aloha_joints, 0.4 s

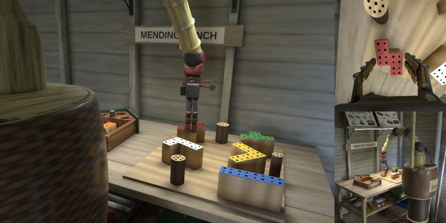R joints 10 49 29 62 0 40 -122, 716 -116 927, -1 0 -100, -92 -39 1, 93. Torso joints 417. Base. Camera -205 -421 1240, 88 39 -26, 41 -91 3
[0.168, 0.848, 0.515, 1.090, -0.002, 0.692, -2.133, 0.70, 0.417, 0.000, 0.000, 0.000]

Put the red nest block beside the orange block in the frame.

[0.167, 0.852, 0.515, 1.087, -0.002, 0.689, -2.132, 0.52, 0.417, 0.000, 0.000, 0.000]
